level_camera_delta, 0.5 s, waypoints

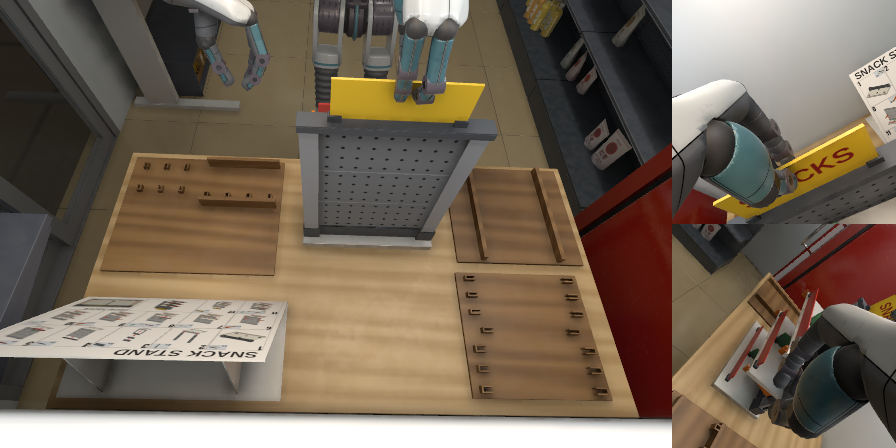R -155 456 532, 5 95 -30, 100 -4 2, 15, tips 22 40 153, 29 76 155, 6 76 155. L 109 330 379, 2 99 -11, -3 11 99, 0, tips 21 -47 153, 30 -65 155, 6 -67 154. Base. Camera 1639, 4 89 46, 100 -4 0

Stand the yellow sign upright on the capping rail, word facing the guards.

R500501500500500500501t500499500i501501500m500500500 L500506494505500500501t502482494i499513494m501505498 B500500500
